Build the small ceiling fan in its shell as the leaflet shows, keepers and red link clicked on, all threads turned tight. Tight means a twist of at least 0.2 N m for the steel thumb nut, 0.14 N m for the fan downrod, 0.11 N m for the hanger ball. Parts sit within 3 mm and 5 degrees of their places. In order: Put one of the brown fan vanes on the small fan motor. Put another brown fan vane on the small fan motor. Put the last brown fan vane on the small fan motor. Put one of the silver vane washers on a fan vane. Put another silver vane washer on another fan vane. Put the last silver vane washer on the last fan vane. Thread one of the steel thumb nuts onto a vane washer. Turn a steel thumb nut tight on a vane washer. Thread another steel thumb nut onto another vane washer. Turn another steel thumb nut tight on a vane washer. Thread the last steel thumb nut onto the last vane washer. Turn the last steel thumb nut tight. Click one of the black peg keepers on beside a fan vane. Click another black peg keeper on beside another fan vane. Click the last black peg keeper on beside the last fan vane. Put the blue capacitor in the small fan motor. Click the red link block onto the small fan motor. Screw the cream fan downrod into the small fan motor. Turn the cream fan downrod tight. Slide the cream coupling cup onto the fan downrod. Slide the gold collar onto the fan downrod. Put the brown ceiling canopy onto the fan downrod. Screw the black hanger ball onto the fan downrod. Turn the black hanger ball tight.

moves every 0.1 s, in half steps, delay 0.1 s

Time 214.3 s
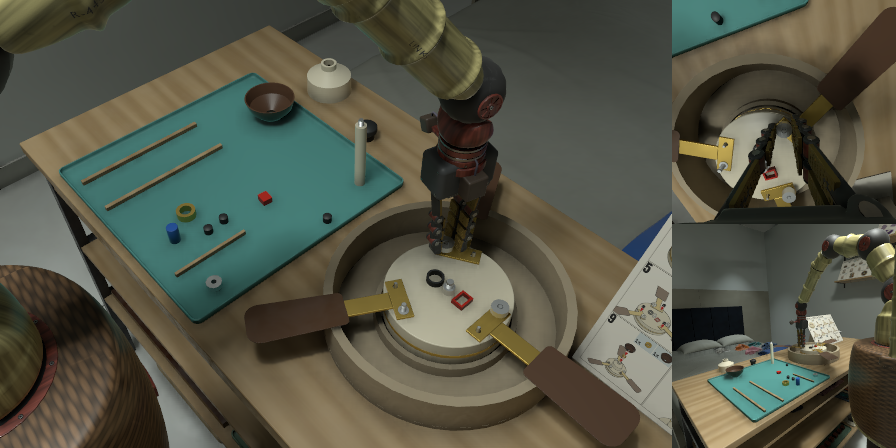C548 R538697417500600500591500541023e469554381

hold
hold
R497494497500504500511
hold
hold
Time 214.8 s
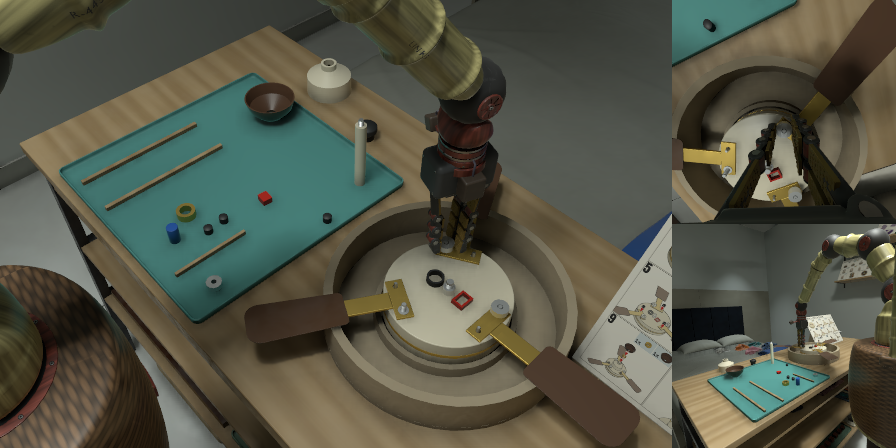C548 R538697417500600501594500535023e469554381

hold
hold
hold
hold
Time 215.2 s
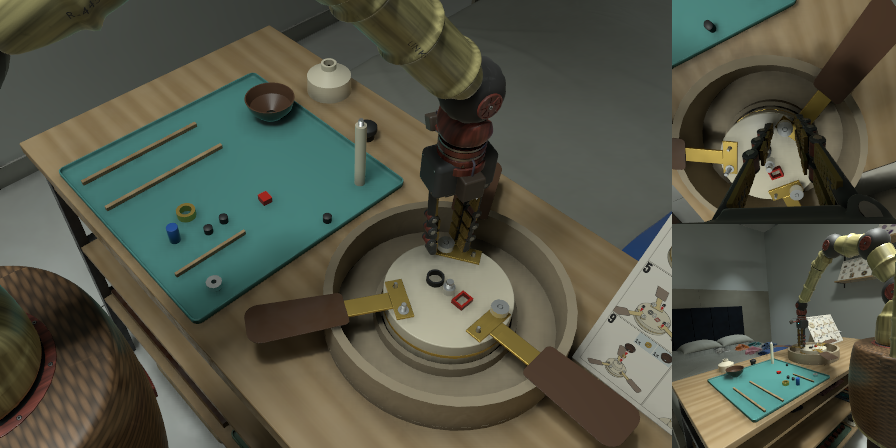C548 R538696416500600501594500534035e469554381

hold
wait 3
R498498499
R498500499
hold
